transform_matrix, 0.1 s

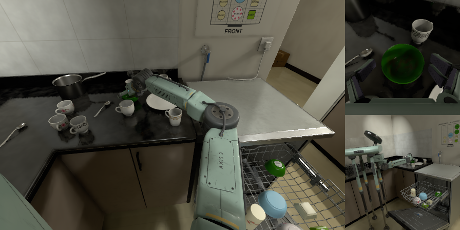R 724 627 914, 26 73 -63, 94 -34 0, 120. Base. Head 32 39. Camera 229 45 1343, 66 41 -63, 52 -85 0
matrix: 0.220 0.939 0.264 0.724 0.591 -0.344 0.730 0.627 0.776 -0.005 -0.631 0.914; gripper: 0.120
base: 0.000 0.000 0.000
head: 0.550 0.679

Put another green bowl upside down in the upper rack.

matrix: 0.220 0.939 0.264 0.729 0.591 -0.344 0.730 0.639 0.776 -0.005 -0.631 0.904; gripper: 0.098
